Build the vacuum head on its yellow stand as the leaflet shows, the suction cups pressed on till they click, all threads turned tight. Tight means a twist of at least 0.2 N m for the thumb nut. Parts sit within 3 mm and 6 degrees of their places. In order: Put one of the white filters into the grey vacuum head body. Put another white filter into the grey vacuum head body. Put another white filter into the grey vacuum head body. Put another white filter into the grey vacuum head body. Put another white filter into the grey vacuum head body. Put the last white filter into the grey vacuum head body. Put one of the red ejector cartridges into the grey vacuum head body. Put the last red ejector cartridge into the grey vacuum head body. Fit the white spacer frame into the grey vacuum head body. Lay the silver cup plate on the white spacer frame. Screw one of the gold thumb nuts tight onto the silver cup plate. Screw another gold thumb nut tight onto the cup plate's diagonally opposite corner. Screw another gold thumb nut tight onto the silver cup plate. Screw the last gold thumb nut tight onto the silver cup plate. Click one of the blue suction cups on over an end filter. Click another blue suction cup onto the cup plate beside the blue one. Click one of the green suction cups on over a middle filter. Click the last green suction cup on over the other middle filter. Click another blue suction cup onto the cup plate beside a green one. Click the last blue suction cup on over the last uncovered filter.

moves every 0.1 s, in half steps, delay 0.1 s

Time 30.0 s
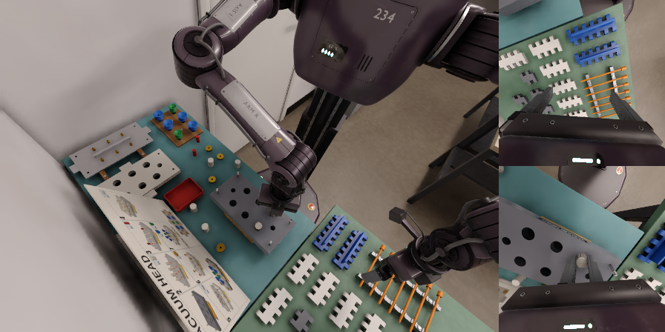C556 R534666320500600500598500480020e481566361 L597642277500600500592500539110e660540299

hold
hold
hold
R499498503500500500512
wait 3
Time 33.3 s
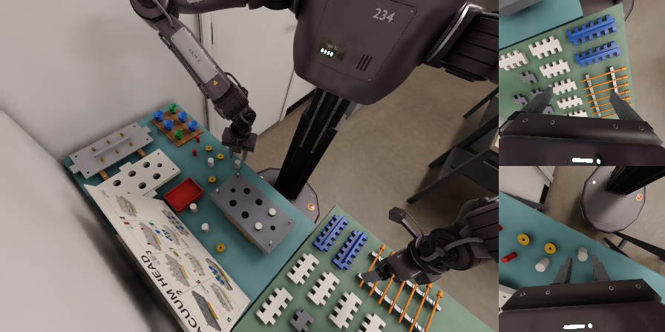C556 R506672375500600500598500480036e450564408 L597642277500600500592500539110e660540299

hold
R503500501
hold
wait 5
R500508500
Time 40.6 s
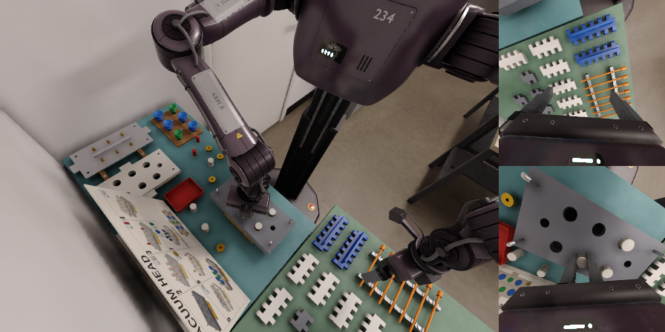C556 R513667318500600500598500480020e471564369 L597642277500600500592500539110e660541299

hold
hold
R501496502
R501488502
R498476501500500500504
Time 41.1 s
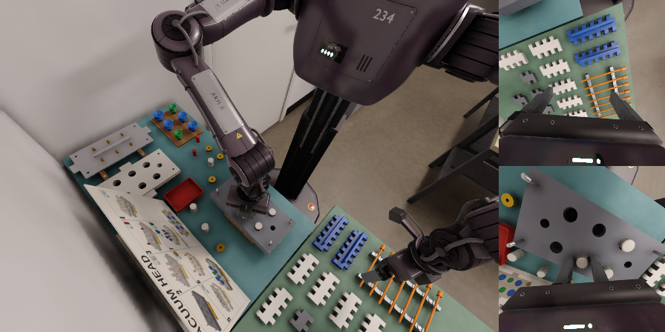C556 R513667318500600500598500480032e471564369 L597642277500600500592500539110e660541299

R485464499
R469458496
R443476491
R421504486
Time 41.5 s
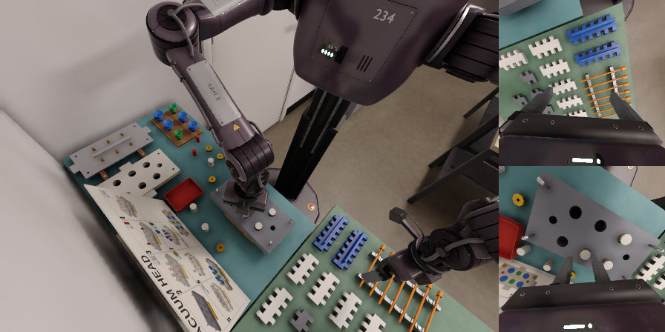C556 R510660317500600500598500480036e469560370 L598642277500600500592500539110e660541300

R413520483
R415524482e496500506
R424524485
R438524488
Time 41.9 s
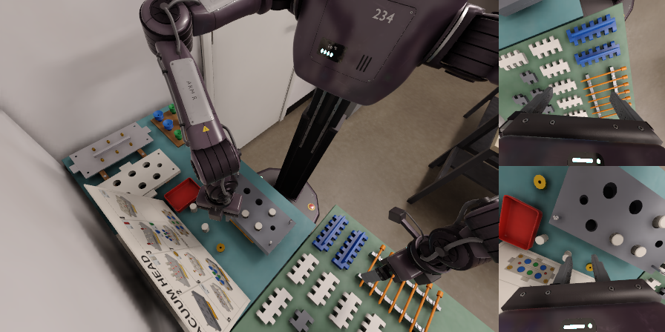C556 R492663313500600501598500480036e466560373 L597642277500600500592500539110e660541299

R462530495
R478532497
R492526501
R499514503
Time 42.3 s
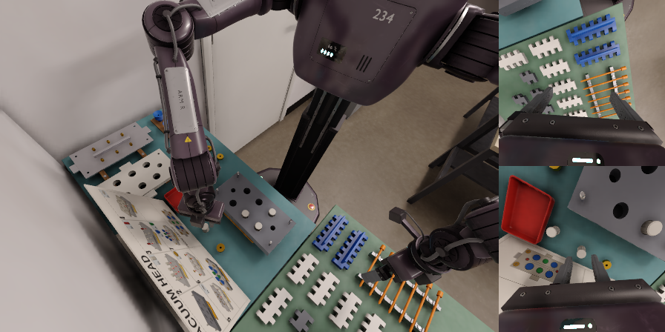C556 R483670311500600501598500480036e467562373 L597642277500600500592500539110e661541300

R501506504
hold
hold
R499498503
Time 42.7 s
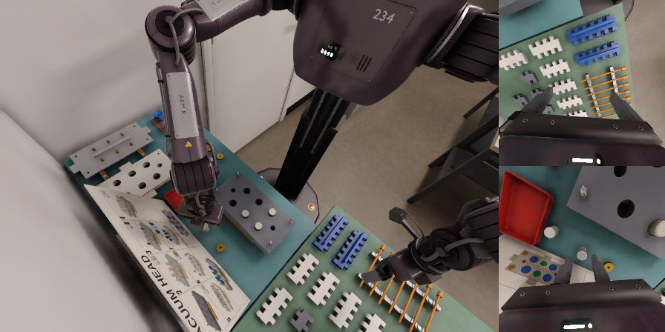C556 R483672311500600500598500480036e467564373 L597642277500600500592500539110e661541300

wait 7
R499508504
R499518504
R501526502
R501528502
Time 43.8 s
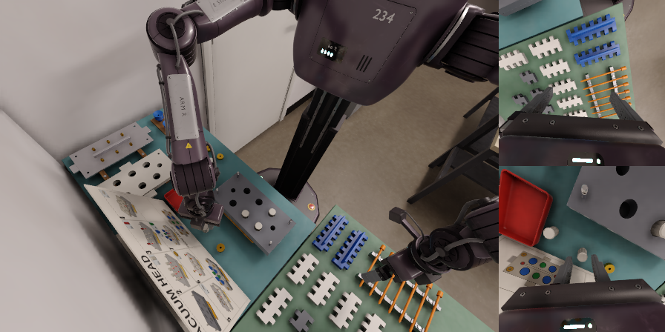C556 R482674311500600500598500480036e468565372 L597642277500600500592500539110e661541300

R501524504
R499514503
hold
R499500504
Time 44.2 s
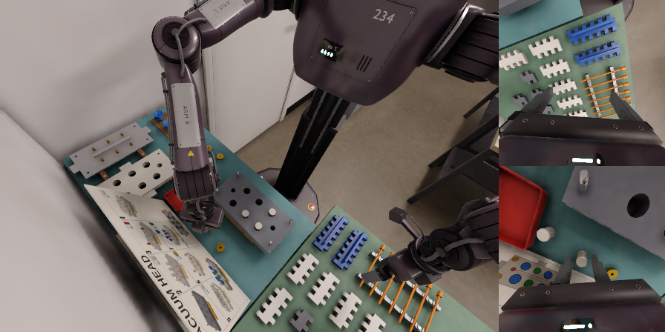C556 R483679311500600500598500480036e470568371 L597642277500600500592500539110e661541300

R499498504500500500464
hold
hold
hold
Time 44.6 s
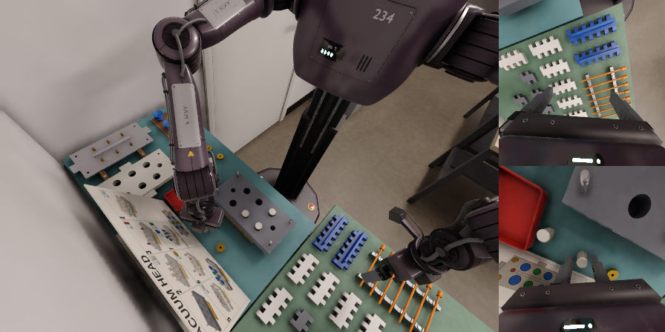C556 R483679311500600500598500480027e470568371 L597642277500600500592500539110e661541300

hold
hold
hold
R499488503
R501472504e496480499
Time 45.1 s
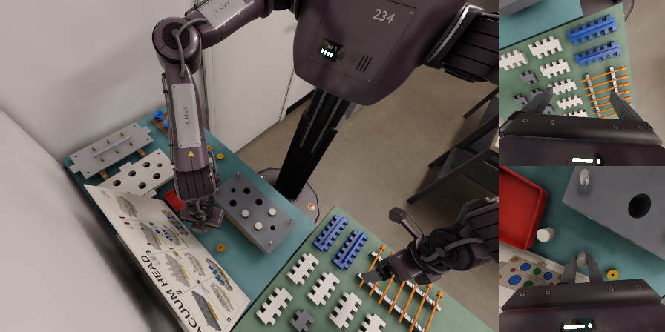C556 R483679311500600501598500480020e470568371 L597642277500600500592500539110e661541300

R506448506
R514428510
R535424519
R555430529
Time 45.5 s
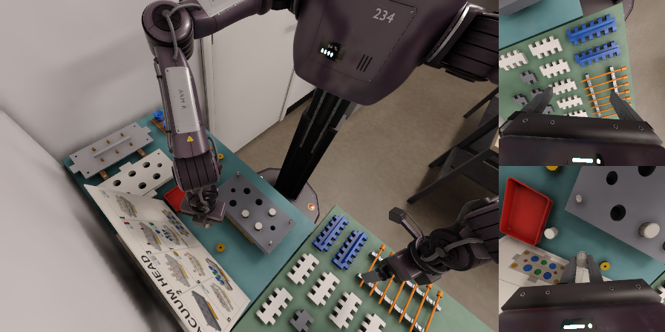C556 R485667312500600500598500480020e466562373 L597642277500600500592500539110e661540300

R573446537e494476502
R585462540
R590478542
R590486542
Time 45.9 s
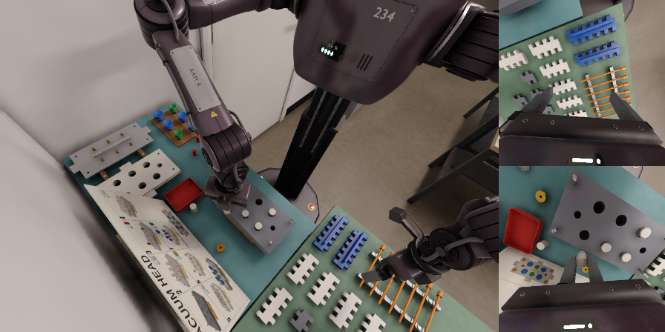C556 R502656319500600500598500480020e464557375 L598642277500600500592500539110e660540299

R583490540
R575494537e518504479
R560502531
R544510522
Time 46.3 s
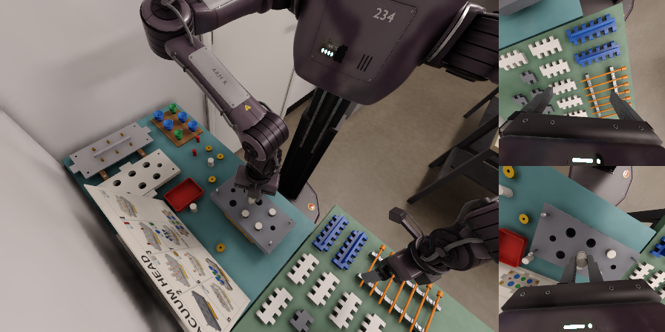C556 R521655328500600500598501480020e468559371 L597642277500600500592500539110e660540299

R526516514
R509520507
R501518504
R501514504
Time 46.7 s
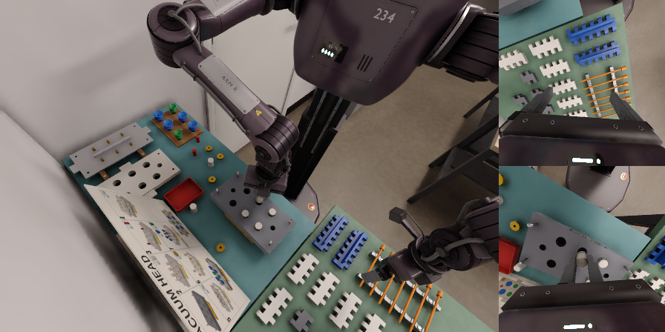C556 R524658329500600501598500480020e469561369 L597642277500600500592500539110e660540299

hold
hold
hold
R499500503
hold
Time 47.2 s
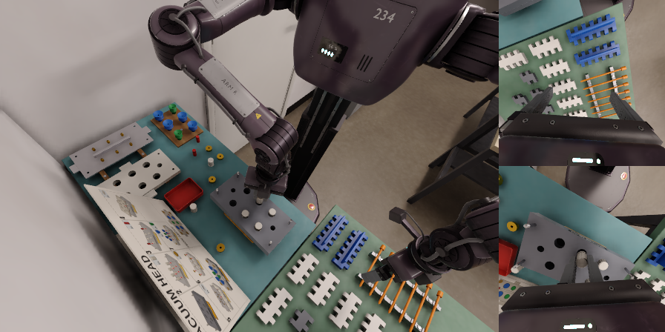C556 R525660330500600500598500480020e470562369 L597642277500600500592500539110e660540299

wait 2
R499500503
R499504503
R499508504
R499510504
